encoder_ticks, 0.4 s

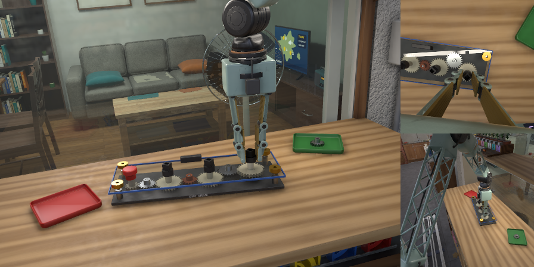R joints -38 36 107 0 38 49, 609 457 88, 0 0 -100, -19 -98 0, 28. Torso joints 125. Base. Camera -227 786 495, 91 -22 -36, -26 -96 -7
1613,2456,3263,2051,2475,2605,28,125,0,0,2048

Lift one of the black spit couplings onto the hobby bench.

1613,2446,3258,2051,2489,2606,0,125,0,0,2048
